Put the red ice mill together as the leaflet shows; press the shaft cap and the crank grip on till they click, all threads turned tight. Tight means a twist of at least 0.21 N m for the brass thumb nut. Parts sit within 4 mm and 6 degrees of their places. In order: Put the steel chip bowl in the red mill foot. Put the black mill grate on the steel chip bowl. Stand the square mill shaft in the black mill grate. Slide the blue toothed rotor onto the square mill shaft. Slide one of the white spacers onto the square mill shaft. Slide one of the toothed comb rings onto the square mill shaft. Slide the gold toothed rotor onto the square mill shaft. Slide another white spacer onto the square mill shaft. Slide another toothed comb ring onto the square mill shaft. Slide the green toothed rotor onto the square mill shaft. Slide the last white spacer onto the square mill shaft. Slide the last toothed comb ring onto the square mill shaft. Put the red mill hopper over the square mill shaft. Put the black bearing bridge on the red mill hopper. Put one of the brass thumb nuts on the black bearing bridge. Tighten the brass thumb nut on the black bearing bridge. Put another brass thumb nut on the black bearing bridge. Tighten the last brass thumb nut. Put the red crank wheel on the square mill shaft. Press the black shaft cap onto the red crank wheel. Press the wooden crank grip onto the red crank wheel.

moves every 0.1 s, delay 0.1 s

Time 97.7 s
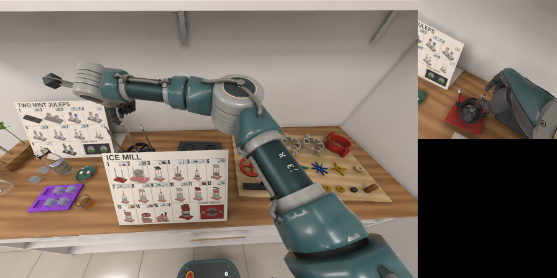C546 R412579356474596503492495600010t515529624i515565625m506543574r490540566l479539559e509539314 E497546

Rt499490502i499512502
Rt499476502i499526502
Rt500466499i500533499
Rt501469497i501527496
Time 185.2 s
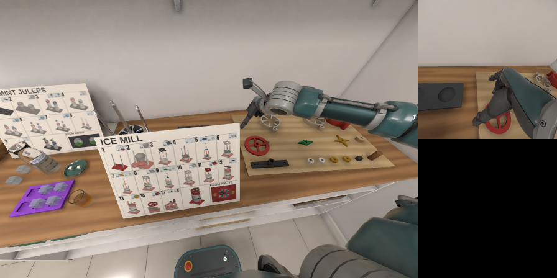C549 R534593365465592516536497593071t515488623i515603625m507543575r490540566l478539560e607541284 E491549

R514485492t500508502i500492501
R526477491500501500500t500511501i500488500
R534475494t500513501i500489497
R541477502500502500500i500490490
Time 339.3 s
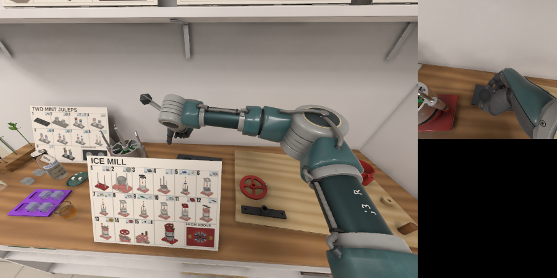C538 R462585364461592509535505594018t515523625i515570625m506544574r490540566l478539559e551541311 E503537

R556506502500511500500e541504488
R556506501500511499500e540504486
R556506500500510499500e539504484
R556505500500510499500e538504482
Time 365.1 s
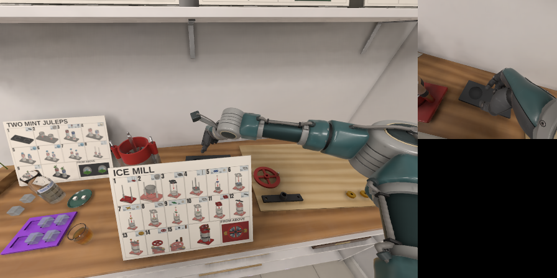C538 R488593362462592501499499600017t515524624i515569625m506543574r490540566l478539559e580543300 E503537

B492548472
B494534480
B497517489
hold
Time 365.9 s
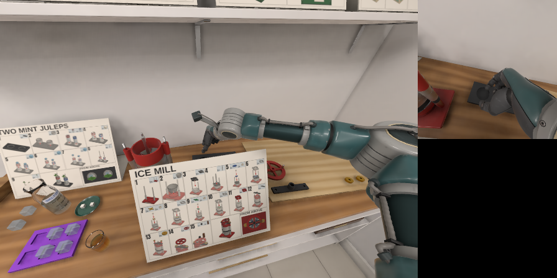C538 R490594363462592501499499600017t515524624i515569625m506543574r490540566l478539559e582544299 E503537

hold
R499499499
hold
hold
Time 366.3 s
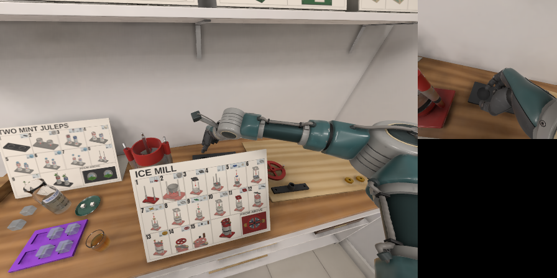C538 R490593363462593501499499600017t515524624i515569625m506543574r490540566l478539559e582544300 E503537

hold
R507493498
R516485498
R528478499
R536476500500499499500
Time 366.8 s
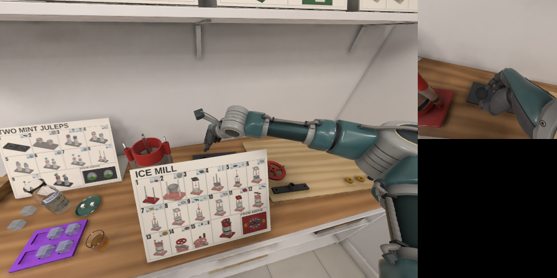C538 R493591362462593501499499600017t515524624i515569625m506543574r490540566l478539559e585543297 E503537

R544482503e526496477
R549491505500498498500t500497500i499503500e525501477
R552501506500498497500t500495500i499505500e525505476
R553507506499498497500i500505500
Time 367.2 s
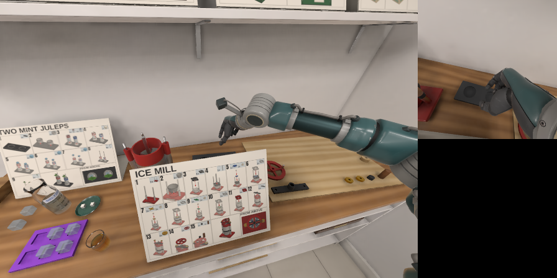C538 R510584364463593500498499600017t515524624i515570625m506543574r490540566l478539559e595541289 E503537

R554511502499498497500
R554513497500497497500i500501500
R553515492500497497500
R552516488500498497500e521510469
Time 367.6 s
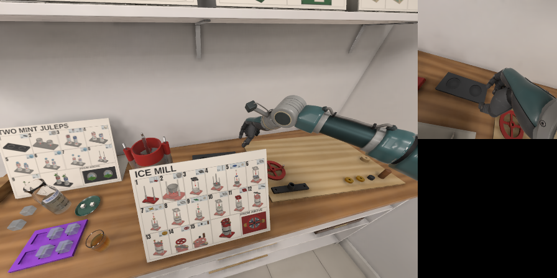C538 R533588365467594498495500600024t515520624i515575625m506543574r490540566l478539559e604546278 E503537

R551516485500498498500e520509467
R550517482500498498500
R548518479500497497500
R546520476500497497500
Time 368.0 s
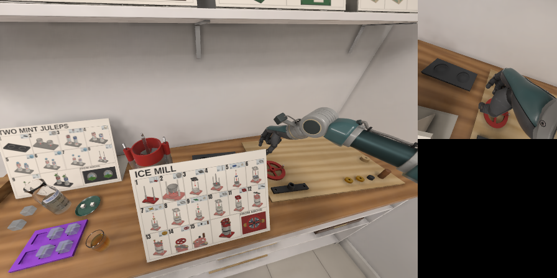C538 R554595360470595497491500600024t515520624i515575625m506543574r490540566l478539559e613550265 E503537

R544521473500498497500
R543524471500498497500
R540526471500498497500
R535528473500498498500
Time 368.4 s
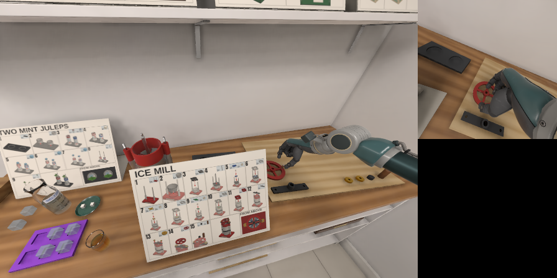C538 R573604350474597497488500599024t515520624i515575625m506543574r490540566l478539559e618555250 E503537

R525531479500498498500
R516533486
R507530493
R502523496
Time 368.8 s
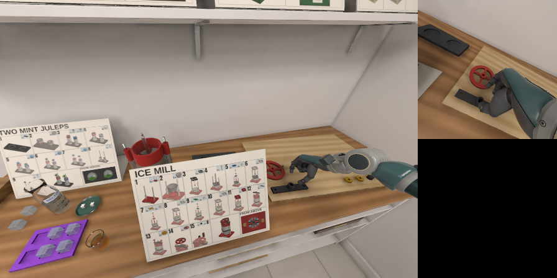C538 R585617341476597496485500599024t515520624i515575625m506543574r490540566l478539559e620558241 E503537

R499512498
hold
R498499499
hold
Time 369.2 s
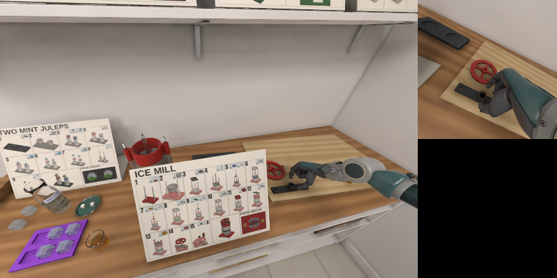C538 R586623340476597496485500599024t515520624i515575625m506543574r490540566l478539559e620559241 E503537

hold
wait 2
R498507502
R497514504
R497520503
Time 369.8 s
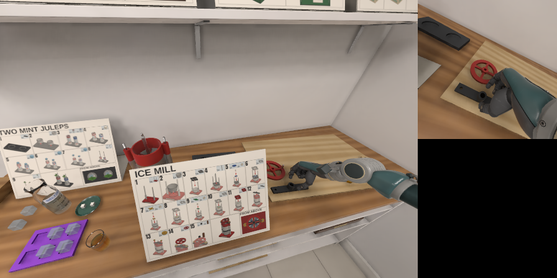C538 R586624341476597496486500599024t515520624i515575625m506543574r490540566l478539559e620559241 E503537

R498521501
R498519499
R498515498501500500500
R499508499e500499503
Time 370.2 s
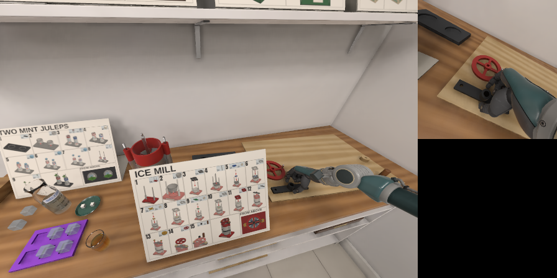C538 R585633342476597496485501599024t515520624i515575625m506543574r490540566l478539559e619560244 E503537

hold
hold
Rt500503500i500498500
Rt500506500i500496500
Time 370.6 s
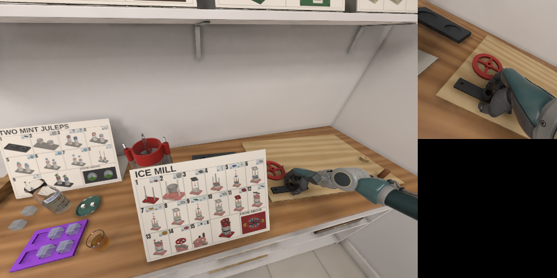C538 R585635342476597497485500599025t515519624i515575625m506543574r490540566l478539559e619560245 E503537

Ri500496500
Ri500496500
Rt499505500i500496500
Rt499505500i500496500
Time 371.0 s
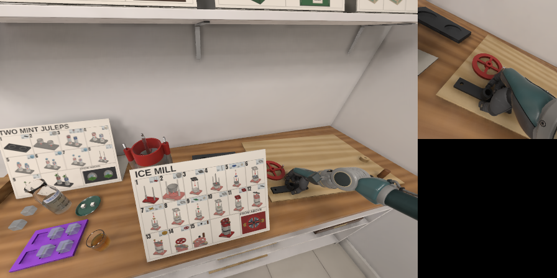C538 R585635342476597497485500599019t516523625i515570625m506543574r490540566l478539559e619560245 E503537

Rt499506499i500496500
Rt499507499i500496500
Ri500495500
Rt500507498i501494498
Rt501520494i503481494m500500498r500501498l501500498
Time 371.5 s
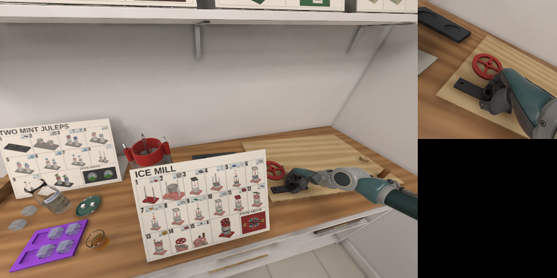C538 R585635342476597497485500599013t515526625i515566626m506543574r490540566l478539559e619560245 E503537

Rt503532487i505470487m500500497r500500497
Rt504535486i506468486m500500497r500500497l501501497
Ri505468485m500500497r500500497
R499501499m500500497r500500497l501500498
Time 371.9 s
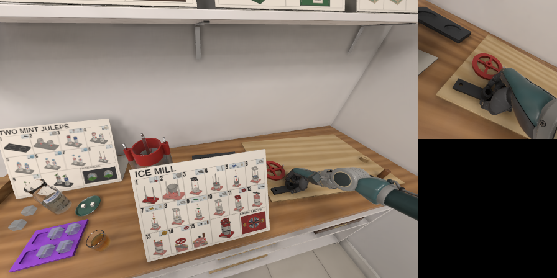C538 R585635342476597497485500599011t515528624i517565625m506543571r490540563l479539557e619560245 E503537

Rm500500497r500500497l500500498
Rm500500497r500500497l500500498
hold
Rm500500497r500501497l500501498
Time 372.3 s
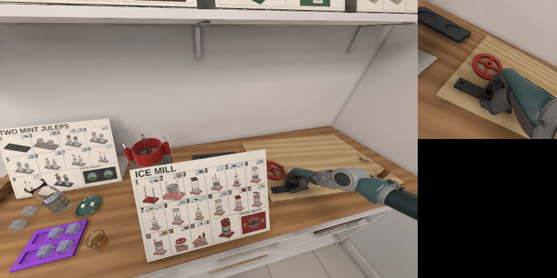C538 R585635342476597497485500599011t516528624i515565625m507543567r490540560l479540554e619560245 E503537

R498502499
hold
R498499498m500501498r499501499l500501498
R499495498
R499488499
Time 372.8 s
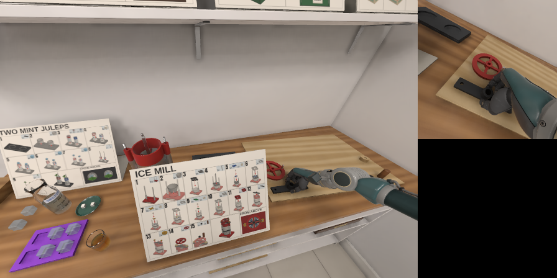C538 R585635342476597497485500599011t516528624i515565625m507544564r490541557l479541552e619560245 E503537

R499482499t503527490i505475490m500501499r500501499
R498480499t502519494i503482494m500501498l500501499
R498482499t501517495i500483494m500501499r500501499
R498489500t504520494i497480493r500501499
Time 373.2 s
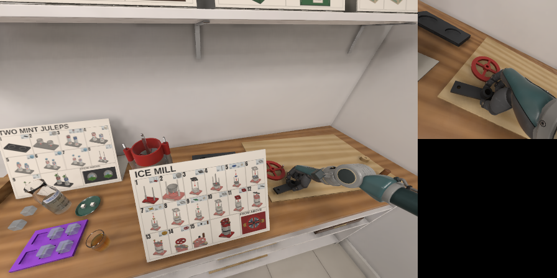C538 R585629342476597497486500599011t514529624i521565625m507545562r490542556l478542551e619559243 E503537

Rt505524492i502477491l500500501
Rt505528490i504474490
R499499499t504531488i505471488
Rt504534486i506468486
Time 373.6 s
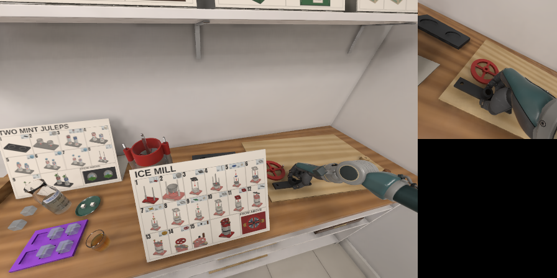C538 R585627342476597497485500599012t516528624i515565625m507545562r490543555l478542551e620559243 E503537

Ri506468485
hold
hold
R499488499
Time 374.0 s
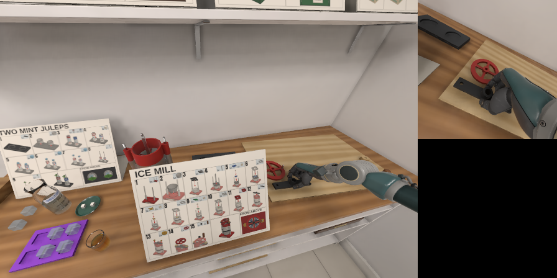C538 R585627342476597497485500599012t516528624i516565625m507545562r490543555l478542551e620559243 E503537

R498476500
R492463503
R485456507
R475454513500499500500
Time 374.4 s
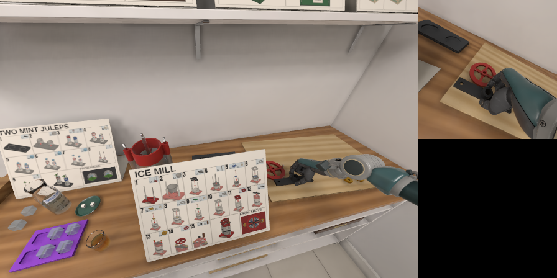C538 R584619342476597497486500599012t516529624i516565625m507545562r490543555l478542551e620558242 E503537

R468456517
R463459518500499500500e493488528
R461459519500499500500e492484529
R460460518500498500500
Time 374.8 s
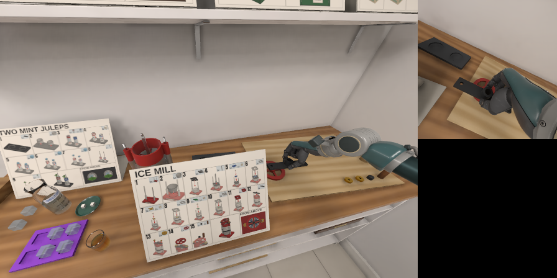C538 R573601349476597497485500599012t516529624i516565625m507545562r490543555l478542551e618555250 E503537

R458461516
R456463514500499500500
R454465512
R451468509500499500500
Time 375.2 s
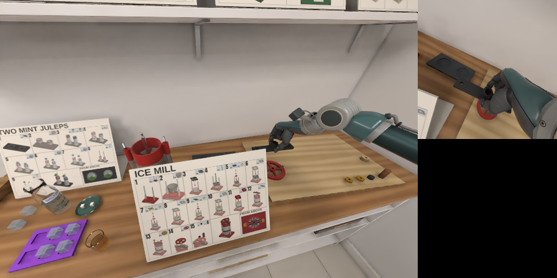C538 R556585356476597496483500599012t516529624i516565625m507545562r490543555l478542551e613548263 E503537

R449470506e481481529
R448473504501498500500e479480528
R447475502e477480527
R446477499
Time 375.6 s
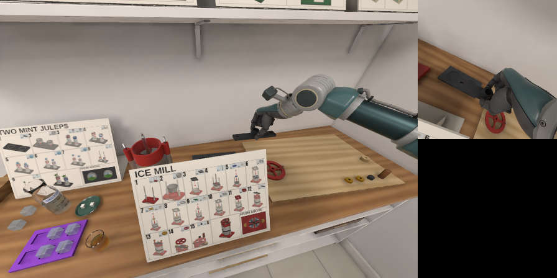C538 R536573359477597496481500598012t516529624i516565625m507545562r490543555l478542551e605540275 E503537

R445478496500499500500
R445478493
R445479491500498500500e470480522
R446480489e470479519
